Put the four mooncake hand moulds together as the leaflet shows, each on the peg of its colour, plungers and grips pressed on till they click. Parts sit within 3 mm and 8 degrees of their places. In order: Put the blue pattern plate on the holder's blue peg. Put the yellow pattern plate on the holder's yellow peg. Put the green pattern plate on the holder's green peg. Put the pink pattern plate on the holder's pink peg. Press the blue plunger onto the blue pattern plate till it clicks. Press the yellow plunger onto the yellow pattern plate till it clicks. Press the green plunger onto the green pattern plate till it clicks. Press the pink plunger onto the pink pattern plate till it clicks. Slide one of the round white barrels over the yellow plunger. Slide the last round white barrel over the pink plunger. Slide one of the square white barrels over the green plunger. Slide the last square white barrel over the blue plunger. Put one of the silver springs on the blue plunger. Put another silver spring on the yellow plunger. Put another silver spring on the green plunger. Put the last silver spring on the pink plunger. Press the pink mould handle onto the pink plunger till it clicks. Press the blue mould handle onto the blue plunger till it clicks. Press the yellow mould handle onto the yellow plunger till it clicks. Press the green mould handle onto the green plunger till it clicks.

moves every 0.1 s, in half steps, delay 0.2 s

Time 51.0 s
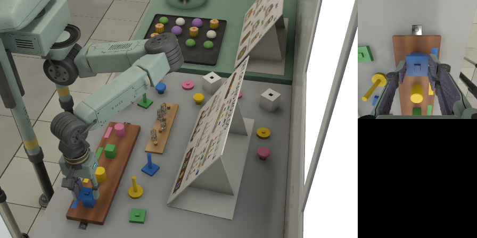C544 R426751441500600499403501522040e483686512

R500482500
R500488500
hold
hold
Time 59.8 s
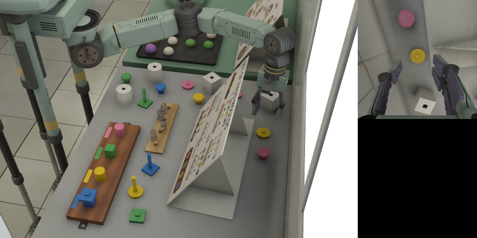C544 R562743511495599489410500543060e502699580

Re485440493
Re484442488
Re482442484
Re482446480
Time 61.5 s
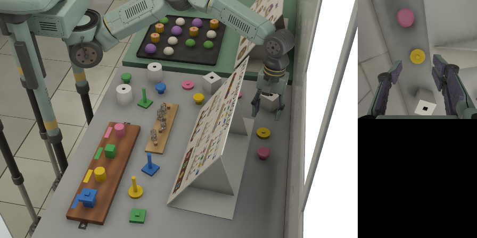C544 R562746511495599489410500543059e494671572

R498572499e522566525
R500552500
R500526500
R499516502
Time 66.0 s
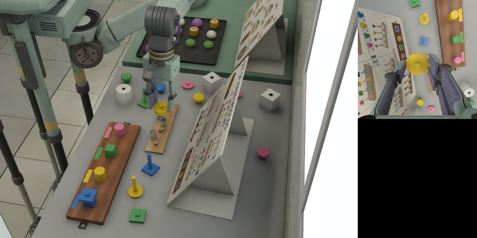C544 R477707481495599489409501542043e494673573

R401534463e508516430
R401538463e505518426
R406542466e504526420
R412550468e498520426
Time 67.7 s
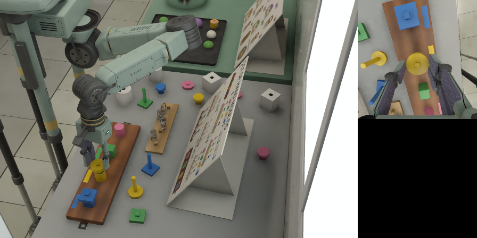C544 R432745464495599489409500542043e497686537

R500514500
R500510500498500499500
R500510500
hold
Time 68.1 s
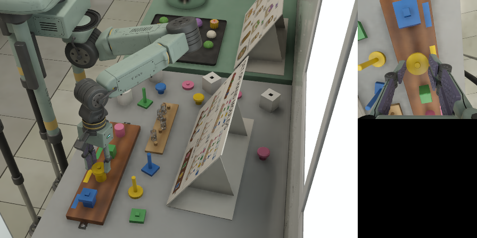C544 R432749464495599489409500542043e497688537

hold
hold
R500500500500500500515
hold
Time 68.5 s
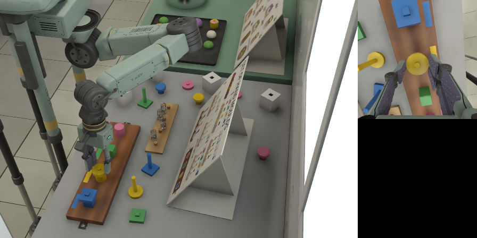C544 R432750464495599488409501542043e497688537

hold
hold
hold
hold
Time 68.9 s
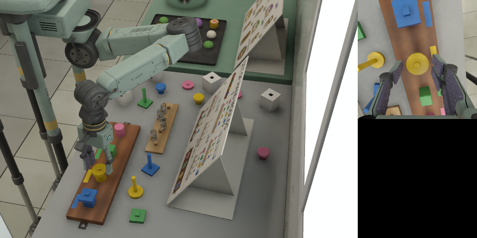C544 R432750464495599488409501542059e497688537

R500496500
R505478496502498501500
R513462487502494501500
R532462463504488500500
R551474442508484498500
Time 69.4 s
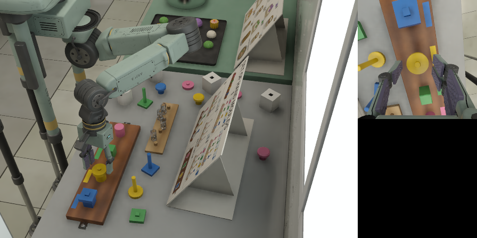C544 R433748464495599489409500542058e497688537

R562482428508482498500
R566488426507480497500
R567492424507480497500
R565494425507480497500
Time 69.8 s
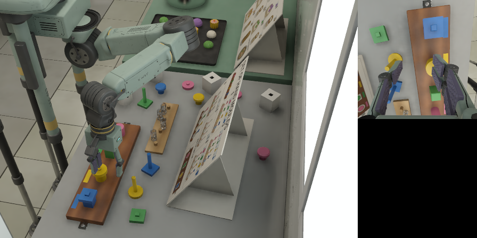C544 R444742451497600493405499530058e493685530

R560498431507482497500
R554500442505484496500
R534510462502490497500
R517518480502494497500
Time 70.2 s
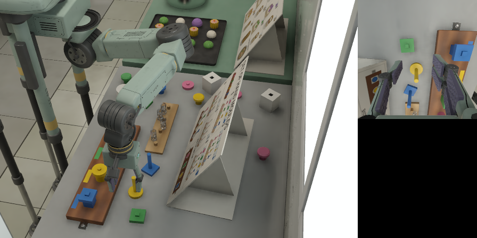C544 R457740437498600499402498518058e490685522

R504516493
R501506498
hold
hold
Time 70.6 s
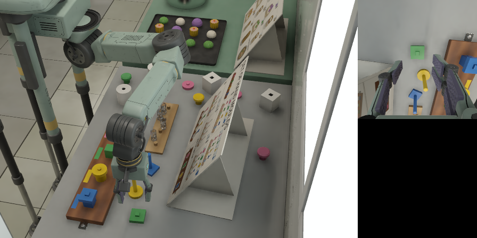C544 R461743431500600501401500512058e487687517

R500528500498500499497
R500556500
R500578500
R500582500
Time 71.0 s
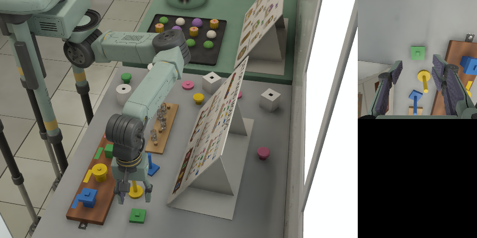C544 R461745431500600500401500512058e488687518

R500568500
R500548500499502502500
R500524500
hold
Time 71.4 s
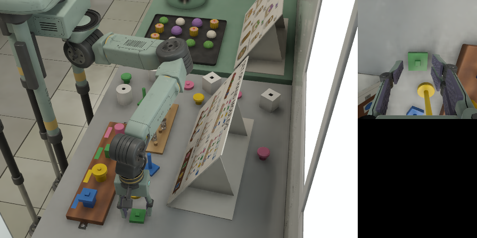C544 R461761431501600500401501512055e490695517

hold
hold
R500500500500500500480
hold
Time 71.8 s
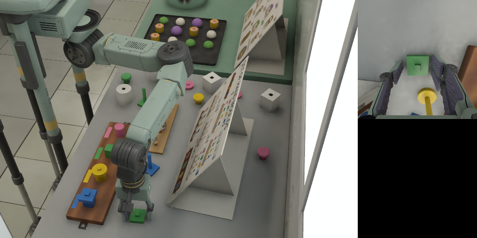C544 R461764431500600500401500513055e490697517

hold
hold
hold
hold
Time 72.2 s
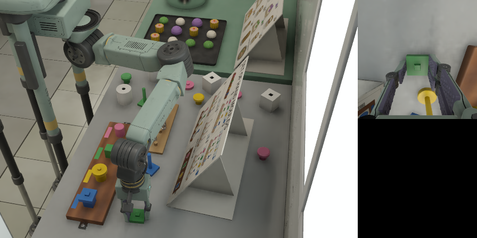C544 R461764431500600500401500513041e490697517

R500500500500500500492
hold
R500488500
R502466501
R505440508500502500500
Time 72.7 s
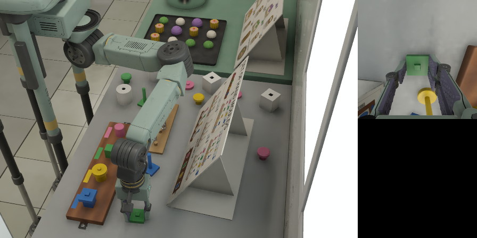C544 R461764431500600500401500513040e490697517

R511422521500506500500
R521424539500506500500
R534438556500506500500
R539456566502506501500
